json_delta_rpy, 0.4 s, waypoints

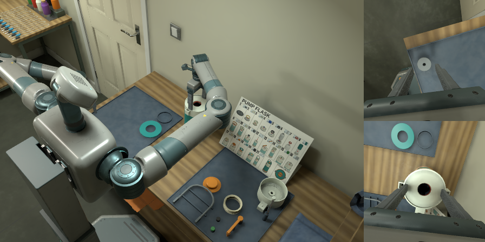R 705 4 257, 0 0 -100, 100 5 0, 104. L 328 494 92, 0 0 -100, 99 -11 0, 68. Base. Camera -221 -744 1393, 50 46 -73, 69 -72 1

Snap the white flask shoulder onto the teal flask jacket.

{"right": {"position": {"x": -0.3, "y": -0.2, "z": -18.8}, "rotation": {"roll": 0.0, "pitch": 0.1, "yaw": 0.0}, "grip": 0.88}, "left": {"position": {"x": 0.1, "y": -0.1, "z": 0.2}}, "base": {"forward": -0.1, "left": 0.0, "turn_left": 0.0}}
